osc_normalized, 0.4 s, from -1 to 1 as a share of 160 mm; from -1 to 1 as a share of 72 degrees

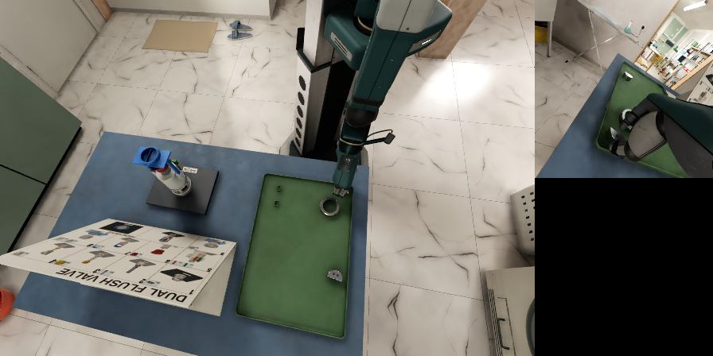R 392 -257 886, 9 8 -99, 65 -76 0, 13, tips 15 27 125, 15 67 125, 7 43 74. Base. Camera 562 -524 1582, -39 10 -91, 41 91 -7

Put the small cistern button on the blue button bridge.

[0.000, 0.003, -0.024, 0.000, 0.000, 0.000, 0.76, 0.000, 0.018, -0.001, 0.001, -0.017, 0.000, 0.000, 0.000, 0.000, 0.000, 0.000, 0.000]
